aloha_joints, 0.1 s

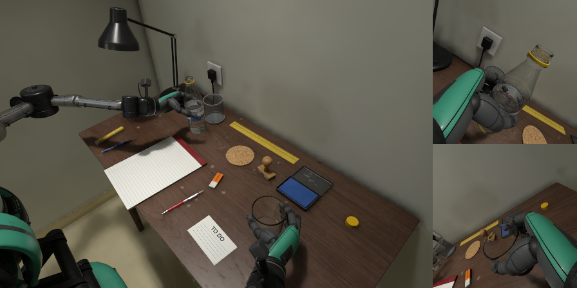R joints 19 43 25 94 94 -57 28, 594 -399 121, 37 87 -31, 92 -39 0, 68, tips 15 8 125, 20 91 126, 4 92 125, -13 92 121, -28 91 108. L joints 94 39 -83 96 18 -47 144, 730 44 141, 55 -72 -43, -80 -60 -1, 51, tips 15 -12 124, 20 -77 125, 4 -80 125, -13 -80 122, -28 -88 110. Torso joints 127. Camera 295 -623 688, 45 59 -67, 75 -66 -8
[1.638, 0.686, -1.451, 1.682, 0.309, -0.821, 2.514, 0.53, 0.015, -0.012, 0.124, 0.020, -0.077, 0.125, 0.004, -0.080, 0.125, -0.013, -0.080, 0.122, -0.028, -0.088, 0.110, 0.337, 0.751, 0.428, 1.646, 1.648, -0.992, 0.495, 0.71, 0.015, 0.008, 0.125, 0.020, 0.091, 0.126, 0.004, 0.092, 0.125, -0.013, 0.092, 0.121, -0.028, 0.091, 0.108, 0.127]

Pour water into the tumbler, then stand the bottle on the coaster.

[1.639, 0.685, -1.449, 1.685, 0.311, -0.825, 2.513, 0.38, 0.016, -0.045, 0.116, 0.020, -0.058, 0.122, 0.004, -0.070, 0.123, -0.012, -0.075, 0.121, -0.028, -0.089, 0.110, 0.335, 0.751, 0.430, 1.648, 1.649, -0.992, 0.495, 0.56, 0.016, 0.036, 0.122, 0.020, 0.075, 0.126, 0.004, 0.084, 0.125, -0.012, 0.088, 0.121, -0.028, 0.092, 0.108, 0.127]
